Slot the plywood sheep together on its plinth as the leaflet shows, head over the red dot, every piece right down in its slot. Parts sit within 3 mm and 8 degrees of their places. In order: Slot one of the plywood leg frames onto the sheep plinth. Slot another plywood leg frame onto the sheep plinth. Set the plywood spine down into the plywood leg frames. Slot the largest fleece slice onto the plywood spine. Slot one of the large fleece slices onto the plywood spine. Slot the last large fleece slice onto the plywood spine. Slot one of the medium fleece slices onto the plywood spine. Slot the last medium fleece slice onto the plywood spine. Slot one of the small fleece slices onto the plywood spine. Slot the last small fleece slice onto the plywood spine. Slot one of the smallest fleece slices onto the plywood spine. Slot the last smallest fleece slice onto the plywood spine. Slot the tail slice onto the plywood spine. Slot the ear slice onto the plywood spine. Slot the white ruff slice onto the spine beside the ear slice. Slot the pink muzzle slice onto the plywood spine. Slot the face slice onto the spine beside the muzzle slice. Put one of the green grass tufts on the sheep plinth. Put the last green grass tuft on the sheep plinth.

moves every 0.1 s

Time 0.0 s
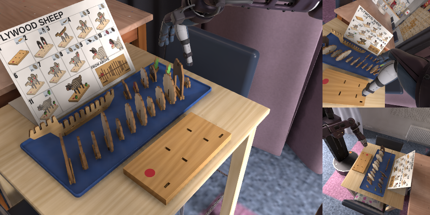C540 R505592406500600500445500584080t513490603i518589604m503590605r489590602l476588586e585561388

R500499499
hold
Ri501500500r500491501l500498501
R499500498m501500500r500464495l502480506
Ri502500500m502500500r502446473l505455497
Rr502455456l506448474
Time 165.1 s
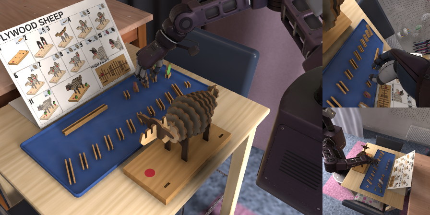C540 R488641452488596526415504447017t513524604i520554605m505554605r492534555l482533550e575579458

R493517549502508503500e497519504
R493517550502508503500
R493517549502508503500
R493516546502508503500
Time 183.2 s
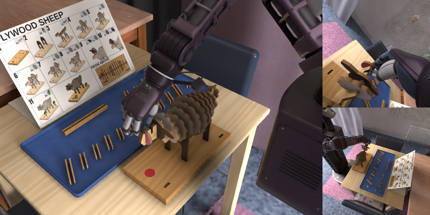C540 R485629382485598509436497423006t519533604i519548603m503557605r492534555l482533550e551555435

hold
hold
hold
Rt502495500i499502500
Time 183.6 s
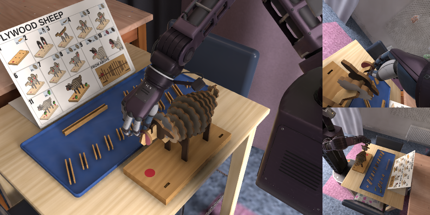C540 R486629382485598509436497423006t519533604i519548603m503557605r492534555l482533550e551556434

Rt504496500
Ri499502500
Rt501496500i500502500
Rt498498500i500502500
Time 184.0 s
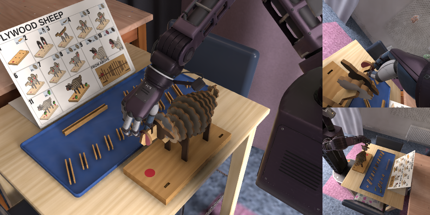C540 R485629382485598509436497423012t522529604i518550603m503557605r492534555l482533550e551555434

hold
Rt498500501i500502500
Rt498499501i500504501
hold
Rt499498500i500501500
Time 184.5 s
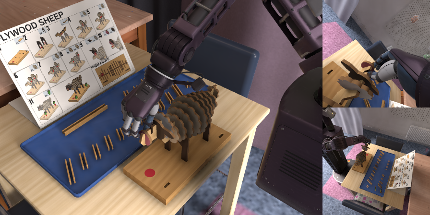C540 R486629382485598509436497423016t519527605i518555604m503557605r492534555l482533550e551556434

Rt499499500i500500501
Rt499499500i500499500
hold
R500493498i500500501
R501481498
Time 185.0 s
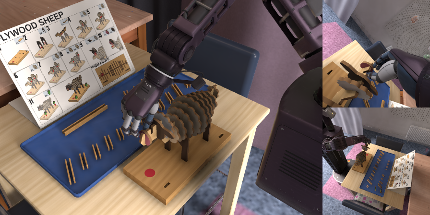C540 R485627382485598509436497423017t518526605i518554605m503557605r492534555l482533550e551555435

R501478508500501500500
R502486526500504500500i500501500
R502498542500506500500e522512523
R502508550500506499500e522516524
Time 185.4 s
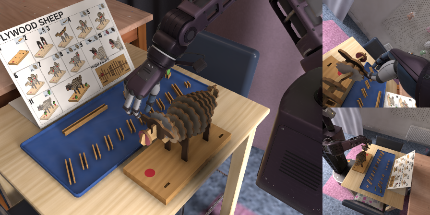C540 R486623395485598510432497427017t518526605i518555605m503557605r492534555l482533550e559558442

R502513553501506499500
R502514552501507500500
R502515552501507500500
R502514552501507499500
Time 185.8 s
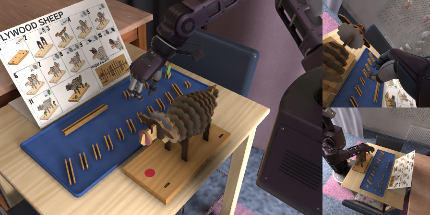C540 R487629417487598511425498434017t518526605i518555605m503557605r492534555l482533550e567567451

R501514553501507499500e517520514
R501514553501507500500e515519512
R502514553501507500500e514520511
R502514552501507499500e511520509
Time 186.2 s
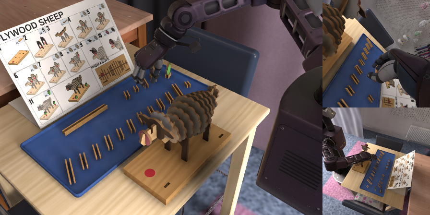C540 R488635440489599513419498441017t518526605i518555605m503557605r492534555l482533550e574576457

R502514552501508499500e507519507
R501514552501507500500e505519506
R502514553501507500500e502519505
R502514553501507500500e499519504
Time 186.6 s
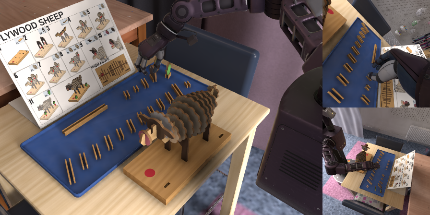C540 R489641462491599514413499450017t518526605i518555605m503557605r492534555l482533550e576585459

R502514552501507500500e495520503
R501514551501507500500e490520501
R501516551501507500500e485520499
R501517550501507500500e479522497
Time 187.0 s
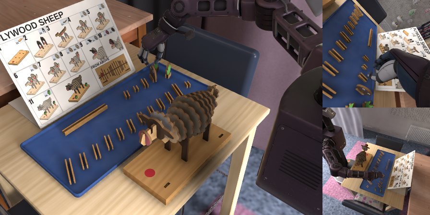C540 R490648484493599515409499459017t518526605i518555605m503557605r492534555l482533550e572593460

R501518541501506500500e478520495
R501520528501504500500
R500516515
R500508505501501500500
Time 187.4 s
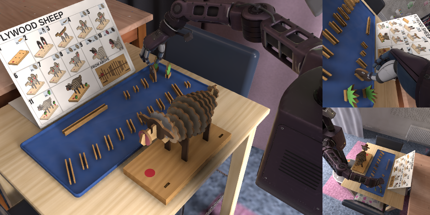C540 R490656495493599515407500463017t518526605i518555605m503557605r492534555l482533550e564601458

hold
hold
hold
hold
R500498498
